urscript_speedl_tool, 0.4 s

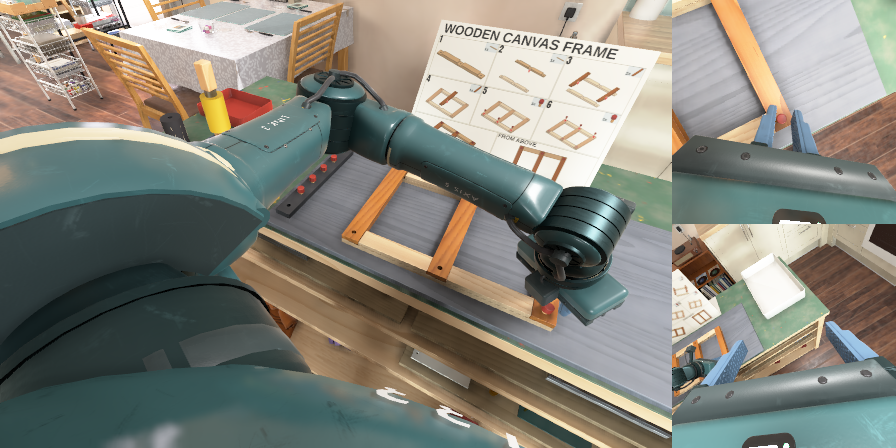R 487 50 -128, 57 65 51, 63 6 -78, 110. L 320 412 251, 42 89 16, 37 0 -93, 22. Base. Head 51 46. Camera 1337, 0 72 70, 100 0 0

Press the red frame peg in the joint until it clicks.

speedl(in_tool([0.000, 0.000, 0.000, 0.00, 0.00, 0.00]), a=5) # right
rq_move(0) # right
speedl(in_tool([-0.001, -0.001, 0.000, 0.00, 0.00, 0.00]), a=5) # left
rq_move(255) # left
set_base([0.000, 0.000, 0.000])
set_head([0.00, 0.00])
